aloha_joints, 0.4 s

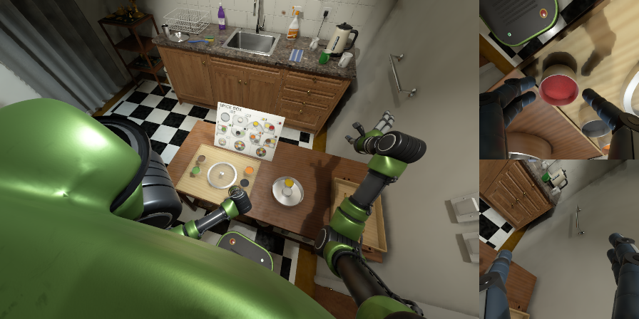R joints 0 23 115 16 -100 25, 718 -195 1251, 96 -3 -29, 24 -45 86, 126, tips 0 -75 146, 12 74 147, -12 74 147. L joints -29 -26 113 -40 -80 -84, 324 166 849, 12 -7 -99, 51 86 0, 62, tips 0 40 145, 12 -39 146, -12 -39 146. Torso joints 738. Base. Camera 92 33 1729, 45 25 -86, 49 -87 0
[-0.505, -0.462, 1.977, -0.704, -1.400, -1.473, 0.50, 0.000, 0.040, 0.145, 0.012, -0.039, 0.146, -0.012, -0.039, 0.146, 0.000, 0.399, 2.001, 0.275, -1.751, 0.441, 1.00, 0.000, -0.075, 0.146, 0.012, 0.074, 0.147, -0.012, 0.074, 0.147, 0.738, 0.000, 0.000, 0.000]

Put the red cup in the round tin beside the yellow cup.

[-0.505, -0.461, 1.957, -0.706, -1.385, -1.460, 0.49, 0.000, 0.039, 0.145, 0.012, -0.037, 0.146, -0.012, -0.037, 0.147, -0.001, 0.399, 2.001, 0.275, -1.751, 0.441, 1.00, 0.000, -0.075, 0.146, 0.012, 0.074, 0.147, -0.012, 0.074, 0.147, 0.738, 0.000, 0.000, 0.000]
